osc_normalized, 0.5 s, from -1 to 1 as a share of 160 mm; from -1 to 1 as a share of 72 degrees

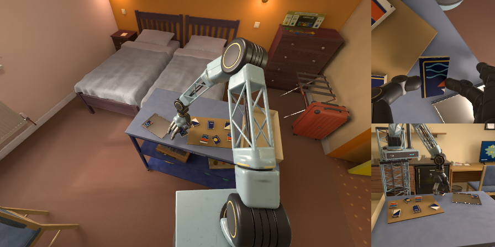R 675 206 899, -3 4 -100, -45 89 5, 43, tips 0 -34 158, 30 95 176, 0 32 161, -30 95 176. Base. Camera 16 201 1800, 63 -2 -78, -3 -100 0

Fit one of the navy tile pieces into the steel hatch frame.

[0.101, 0.583, -0.028, 0.031, 0.000, -0.585, 0.63, 0.000, 0.000, 0.000, 0.000, 0.000, 0.000, 0.000, 0.000, 0.000, 0.000, 0.000, 0.000, 0.000, 0.000, 0.000]
